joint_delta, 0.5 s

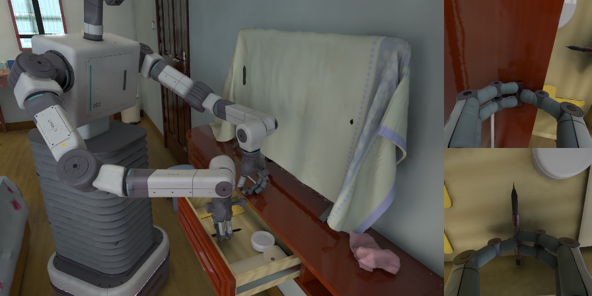R joints 57 21 -44 62 -138 90 -109, 649 -163 22, 0 0 -100, 68 -73 0, 2, tips 0 -11 129, 12 8 130, -12 8 130. L joints 76 -3 -53 39 -142 90 -97, 703 6 101, 7 10 -99, -63 -76 -13, 3, tips 0 12 129, 12 -8 130, -12 -8 130. Torso joints 187. Camera 923 -860 656, -34 85 -40, 93 38 2

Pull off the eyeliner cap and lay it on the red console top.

R493492493471495469492498t500515490i500485490m500487491 L500496500488499491497497t500485489i500513492m500513492
